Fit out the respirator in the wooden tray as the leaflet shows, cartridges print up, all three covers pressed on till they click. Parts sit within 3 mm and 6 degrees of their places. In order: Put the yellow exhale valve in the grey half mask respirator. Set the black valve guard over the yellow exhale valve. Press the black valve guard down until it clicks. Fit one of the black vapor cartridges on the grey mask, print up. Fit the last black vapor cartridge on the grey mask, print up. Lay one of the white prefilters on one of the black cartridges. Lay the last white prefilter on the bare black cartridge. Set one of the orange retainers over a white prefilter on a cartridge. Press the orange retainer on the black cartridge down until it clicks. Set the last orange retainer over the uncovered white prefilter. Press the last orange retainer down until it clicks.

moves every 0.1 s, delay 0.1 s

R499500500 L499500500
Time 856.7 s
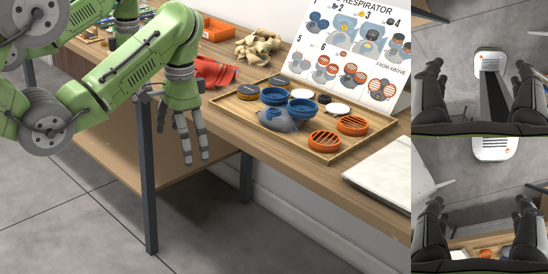C530 R488639493500600500455500589126t518426647i518574647m482574647r482426647e429604451 L453639561500600500545500411126t518574647i518426647m482426647r482574647e385604540

B503501501
B510505504
R500499500 B520511508
B531516513
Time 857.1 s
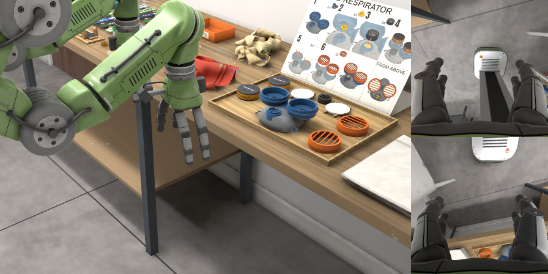C530 R489639496500600501454500589126t518426647i518574647m482574647r482426647e432604455 L454639564500600501546500411126t518574647i518426647m482426647r482574647e387605543

R503501505 L503502505 B540521516
B548525519
B554528521
B558530524
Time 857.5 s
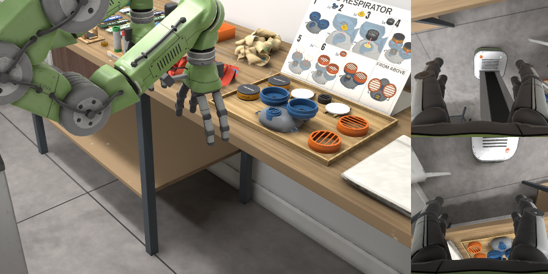C530 R502639520500600500449500586126t518426647i518574647m482574647r482426647e446604474 L463639586500600500550500414126t518574647i518426647m482426647r482574647e396605560

B559532524
B559532525
B557531524
B554528522
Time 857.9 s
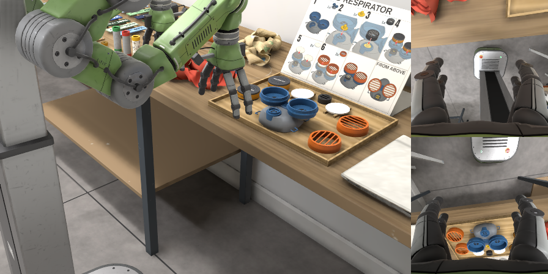C530 R515639551500600500443500583126t518426647i518574647m482574647r482426647e463604501 L472639614500600500556500417126t518574647i518426647m482426647r482574647e407604583

B549525519
B541521517
B532517514
B523512509
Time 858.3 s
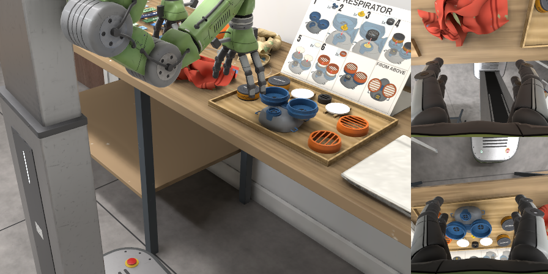C530 R523639574500600500439500580126t518426647i518574647m482574647r482426647e473604520 L477640634500600500560500420126t518574647i518426647m482426647r482574647e413604600

B513506505
hold
hold
hold
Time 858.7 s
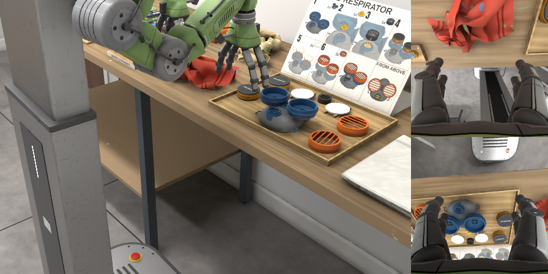C530 R524639577500600500439500579126t518426647i518574647m482574647r482426647e475604524 L478639637500600500561500421126t518574647i518426647m482426647r482574647e414604603

hold
hold
hold
hold
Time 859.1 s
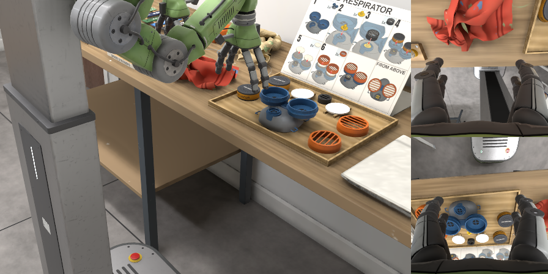C530 R524639577500600500439500579126t518426647i518574647m482574647r482426647e475604524 L478639637500600500561500421126t518574647i518426647m482426647r482574647e415604603

hold
hold
R502500500t500503500i500498500m500498500r500502500
R506501502t500508500i500492500m500492500r500508500
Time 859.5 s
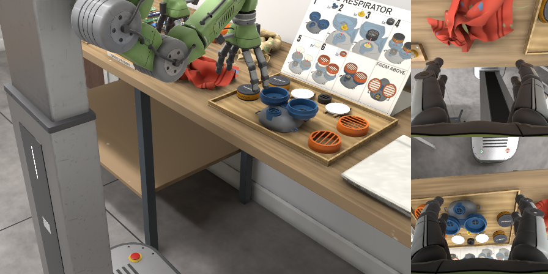C530 R525639577500600500439500579126t518427647i518573647m482573647r482427647e476604525 L478639637500600500561500421126t518574647i518426647m482426647r482574647e415604603

R512503504t500512500i500488500m500488500r500512500
R517505506500499500500t500511500i500489500m500489500r500511500
R524507509t500508500i500489500m500489500r500511500
R530508511500499500500t500506500i500489500m500489500r500511500
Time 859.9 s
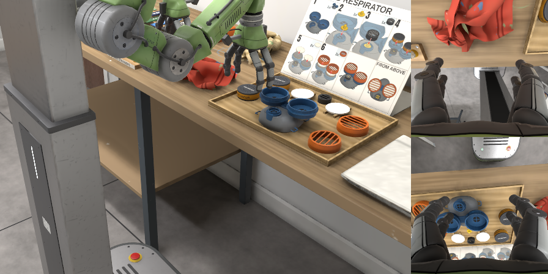C530 R532641580500600500438500579104t518440647i518560647m482560647r482440647e480606529 L478639637500600500561500421126t518574647i518426647m482426647r482574647e415604603

R534509512500498499500t500504500i500489500m500489500r500511500
R536509513t500505500i500489500m500489500r500511500
R537509514501498499500t500507500i500489500m500489500r500511500e527502520
R537509514t500508500i500489500m500489500r500511500e527497518
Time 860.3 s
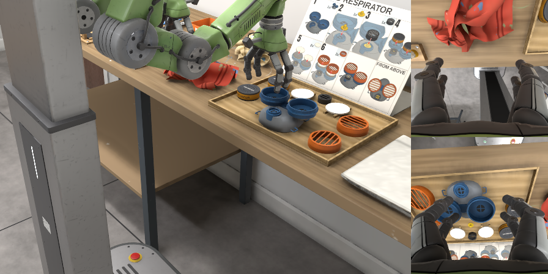C530 R546645585499600500436500577084t518446647i518547647m482547647r482453647e491607538 L478639637500600500561500421126t518574647i518426647m482426647r482574647e415604603

R536509513501499499500t500509500i500489500m500489500r500511500e526496517
R536509513500499499500t500509500i500489500m500489500r500511500e527497517
R536509513500498499500t500509500i500488500m500488500r500512500
R536510513t500508500i500488500m500488500r500512500
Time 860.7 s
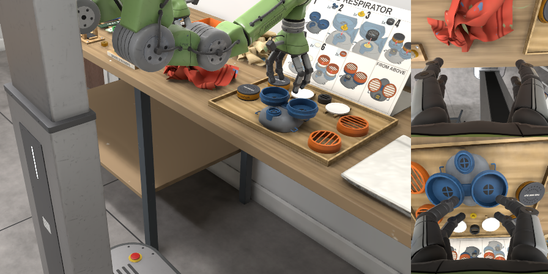C530 R561650591499600499435500576061t518458647i518534647m482534647r482466647e503605546 L478639637500600500561500421126t518574647i518426647m482426647r482574647e415605603

R532512512501499499500t500510500i500487500m500487500r500513500
R526513510501499499500t500512499i500487499m500487499r500513499
R519516507t500512499i500494499m500494499r500506499
R512518504t500513500i500495500m500495500r500505500
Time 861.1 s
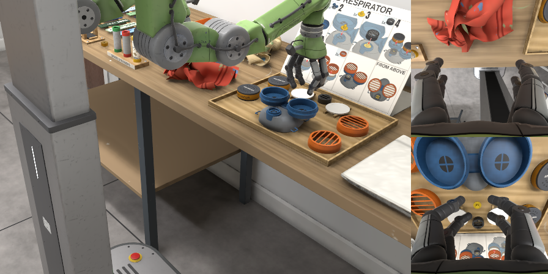C530 R573655596499600500434500575034t518471646i518520647m482520647r482480647e512606551 L478639637500600500561500421126t518574647i518426647m482426647r482574647e415605603

R506518502t500511500
R503515501t500509497i500483494m500483494r500517494
R501511500t500501500i500499500m500499500r500501500
R499507499t500505499i500493498m500493498r500507498
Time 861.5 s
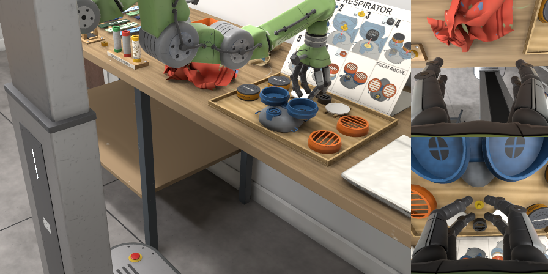C530 R575662597499600500434500575013t518482645i518511644m482511644r482489644e513609552 L478639637500600500561500421126t518574647i518426647m482426647r482574647e414604603

R499503499500499499500t500516495i500482492m500482492r500518492
Rt500499501i500503501m500503501r500497501
Rt500496502i500509503m500509503r500491503
hold
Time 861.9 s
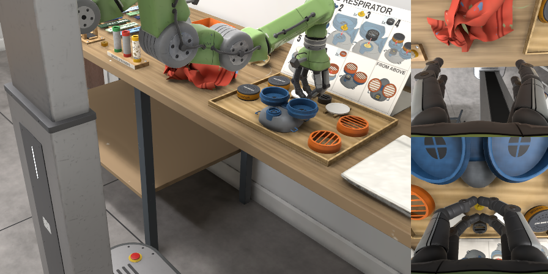C530 R575663597500600500433500574010t518485646i518510644m482511645r482489645e513609552 L478639637500600500561500421126t518574647i518426647m482426647r482574647e415604603

hold
hold
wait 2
R498499499
hold
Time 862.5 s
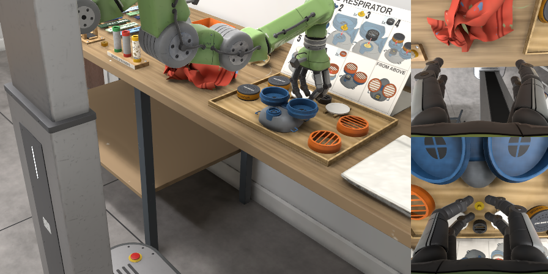C530 R575663597500600500433500574020t518482647i518518647m482518647r482482647e513609552 L478639637500600500561500421126t518574647i518426647m482426647r482574647e415604603

hold
hold
R499506499
R499514498
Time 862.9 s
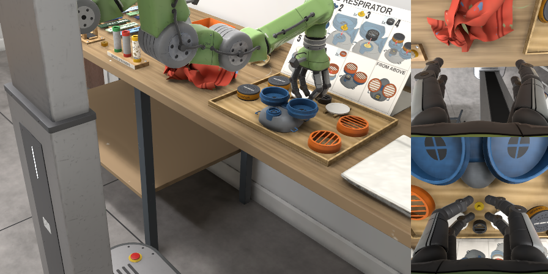C530 R575664597500600500433500574020t518482647i518518647m482518647r482482647e513610552 L478639637500600500561500421126t518574647i518426647m482426647r482574647e415604603

R499517498
R499515499t500503500i500497500m500497500r500503500
R499509500t500505500i500495500m500495500r500505500
R499504500t500505500i500495500m500495500r500505500
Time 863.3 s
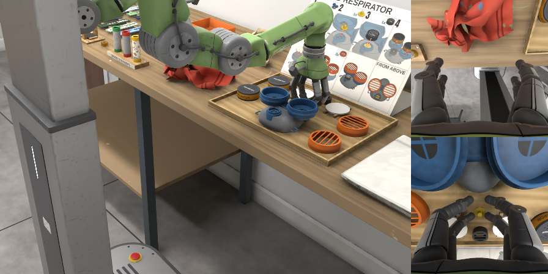C530 R575670596500600500433500574015t518484647i518516647m482516647r482484647e512612551 L478639637500600500561500421126t518574647i518426647m482426647r482574647e415604603

Rt500505500i500495500m500495500r500505500
Rt500505500i500495500m500495500r500505500
Rt500505500i500495500m500499500r500505500
Rt500505500i500494500r500500499
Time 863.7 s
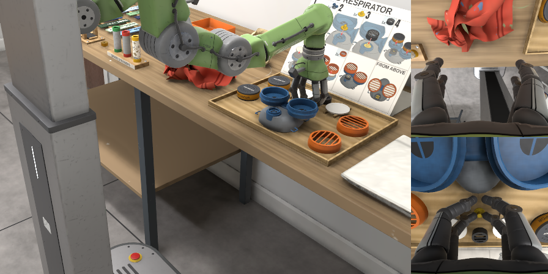C530 R575670596500600500433500574003t518491647i518510647m482513648r482488647e512612551 L478639637500600500561500421126t518574647i518426647m482426647r482574647e415604603

R499500499t500505500i500494500r500500499
R499498499t500502499i500497498m500493498r500506498
R499490499t500505497i500492495m500488495r500512496
R498480498500501500500t500502498i500496497m500492497r500508498
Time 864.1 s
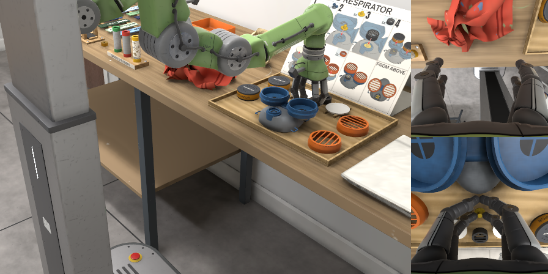C530 R575669596500600500433500574000t518494646i518507646m482511647r482490647e512612551 L478639637500600500561500421126t518574647i518426647m482426647r482574647e415604603

R494466495500502500500
R486458490500504500500t500501499i500497499m500494498
R475458481500508500500
R464467472500512501500
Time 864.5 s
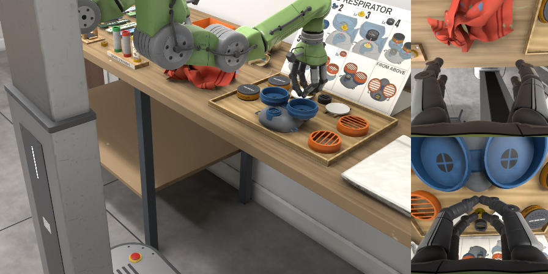C530 R570654592501600500438500578000t518493646i518506646m482511647r482490647e508608548 L478639637500600500561500421126t518574647i518426647m482426647r482574647e415604603

R455478464500515501500
R452487462500516501500
R454492463499516501500
R460497468499514501500
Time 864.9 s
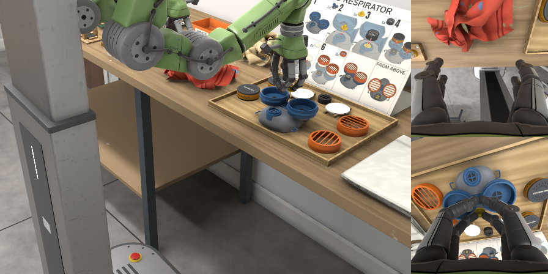C530 R552647577501600501456499590000t518493646i518506646m482511647r482490647e491609535 L478639637500600500561500421126t518574647i518426647m482426647r482574647e415604603

R469505475499511501500e469501480
R479512483499508501500e478502485
R489514491
R495513497
